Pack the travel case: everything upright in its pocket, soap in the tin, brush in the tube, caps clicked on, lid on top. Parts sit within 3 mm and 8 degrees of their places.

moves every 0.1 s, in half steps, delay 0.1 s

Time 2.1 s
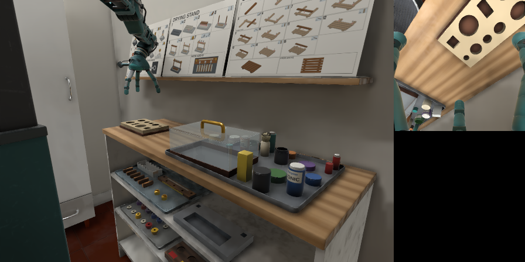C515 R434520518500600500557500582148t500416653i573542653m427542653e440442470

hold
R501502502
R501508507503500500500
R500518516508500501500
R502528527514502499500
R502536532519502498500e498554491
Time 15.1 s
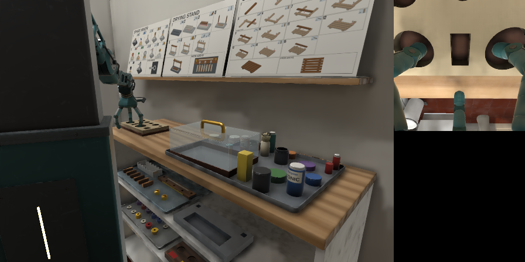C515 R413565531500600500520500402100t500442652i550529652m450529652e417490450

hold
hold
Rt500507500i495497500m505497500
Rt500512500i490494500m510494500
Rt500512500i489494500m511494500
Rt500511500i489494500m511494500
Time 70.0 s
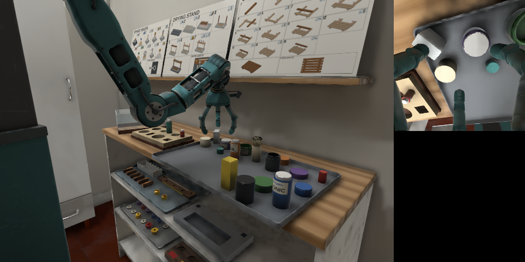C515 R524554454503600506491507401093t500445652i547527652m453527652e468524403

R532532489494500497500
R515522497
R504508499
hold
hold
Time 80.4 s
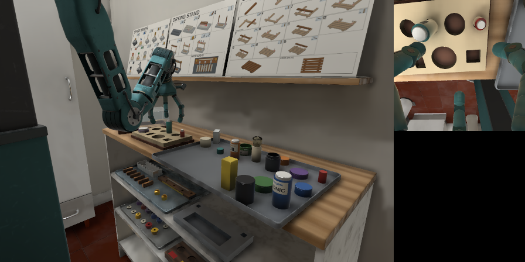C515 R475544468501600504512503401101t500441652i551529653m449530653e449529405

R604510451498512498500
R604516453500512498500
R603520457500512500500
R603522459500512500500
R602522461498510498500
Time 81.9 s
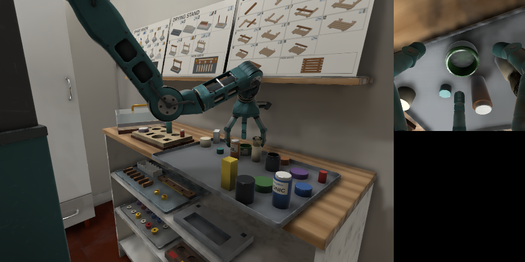C515 R543560437501600502482502402101t500441652i551529653m449530653e479520399

hold
hold
hold
hold
R498500502
hold
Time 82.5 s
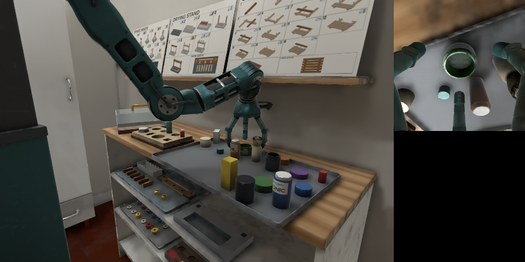C515 R543560437501600501482502402101t500441652i551529653m449530653e479520399

R498500500
hold
hold
R500508498500500502500t500503500i498499500m502499500
R500514498t500509500i493496500m507496500
R500516498498500502500t500512500i490494500m510494500
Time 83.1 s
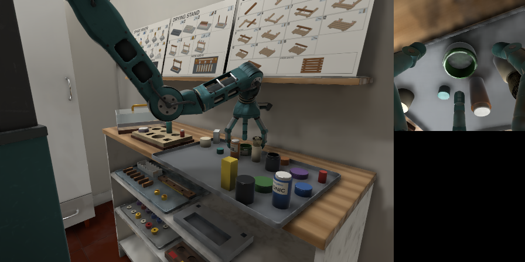C515 R543562436500600501482501402096t500444652i549528653m451528653e479520399

R498514498498500502500t500510500i490494500m510494500
R498512500t500511500i490494500m510494500
R500510500t500511500i490494500m510494500
Rt500511500i489494500m510494500
Rt500511500i490494500m510494500
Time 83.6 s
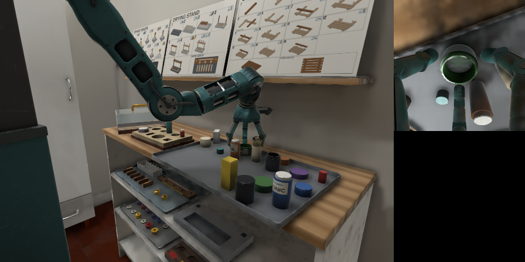C515 R543564436500600500482500402061t500462652i533519653m466520653e478520399

Rt500508498i490494497m510494497
Rt500499500i499499500m501499500
Rt500510497i486492495m513492496
R498498502t500521493i473485488m525485489
R487486506t500531486i463478477m536479478
R474470510500498500500t500529487i465480479m534481480
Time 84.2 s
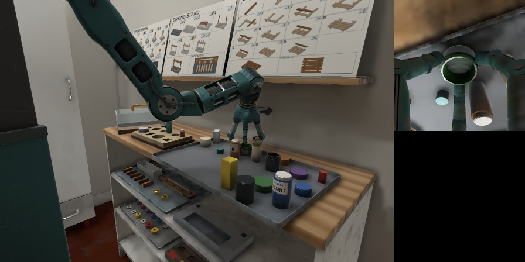C515 R542564436500600500482500402050t500467652i528516652m472516652e478520399

R454452516500496500500t500526489i468481482m530482483
R437444523500494500500t500524491i470482484m528484486
R418448528500492502500t500523491i471483485
R405456530500492502500t500522491i472483485m527485487
R401468529500492502500i472483486m526485488
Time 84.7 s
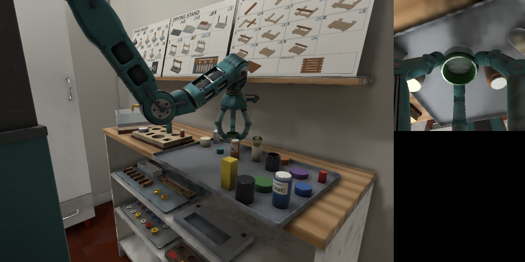C515 R527552442500600500487500401049t500467652i528516652m472516652e470524400

R403478532500492502500t500522492i473483486
R403482534500492502500
R400480535500492502500
R398478539500490502500
R397478541500490500500t500521492i474484487m525485488
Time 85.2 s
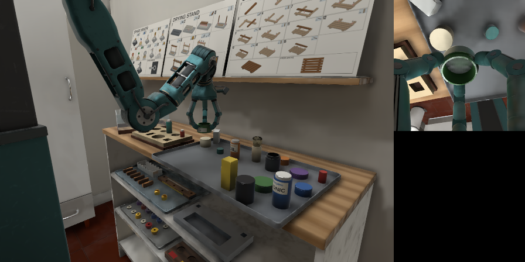C515 R502546450500600500494500400049t500467652i528516652m472516652e457528402

R397478545500490500500
R399478545502490502500i474484487m524486488
R402482550502488502500i474484487m524486489
R403486552500488502500i474484487
R409494555500490502500i474484487
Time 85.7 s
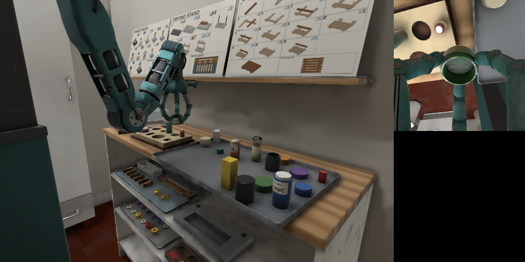C515 R475540462500600500504500400049t500467652i528516652m472516652e449529407

R419502555500490502500
R439508546502492500500i474483487
R459508535502494500500i474483487
R480506519i474483487
Ri474483487
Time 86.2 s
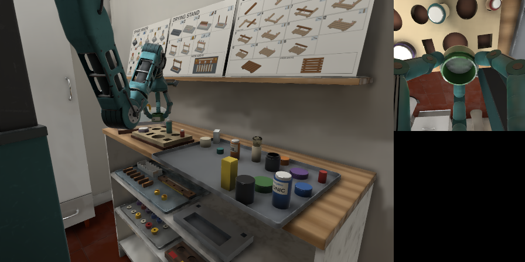C515 R459541474500600500511500401049t500467652i528516652m472516652e444529411

Ri474483487
Ri474483487
Ri474483487
Ri474483487
R502516500i475483487
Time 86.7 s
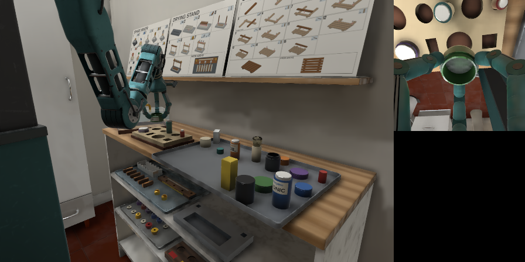C515 R459541474500600501511501401049t500467652i528516652m472516652e444529411

R502544500503500496500i475483487
R500566498i475483487
R498576500503500496500i474483487
R500566500i474483487m524485489
R500546500i475483487
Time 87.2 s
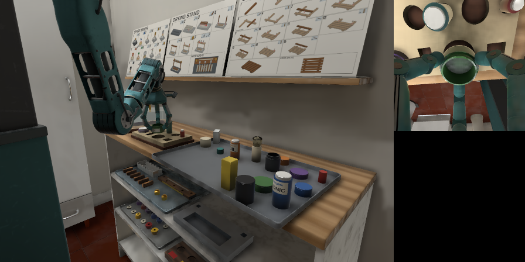C515 R459557474502600502511501401049t500467652i528516652m472516652e440531401

R500526500i475483487
R500518500i475483487
R500512500i475483487
R500508500i475483487
Ri475482487
